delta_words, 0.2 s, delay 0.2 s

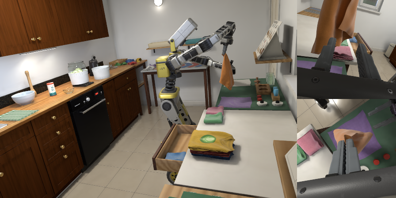R 567 289 1807, -19 96 18, 68 0 74, 2. L 610 482 1891, -49 -6 -87, -87 -1 49, 36. Base. Camera 1501, -4 31 95, 99 14 0

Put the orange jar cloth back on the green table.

R left 3 down 1 away 2 ccw 3 open 3 L left 1 up 2 near 6 tipnear 1 cw 3 close 6
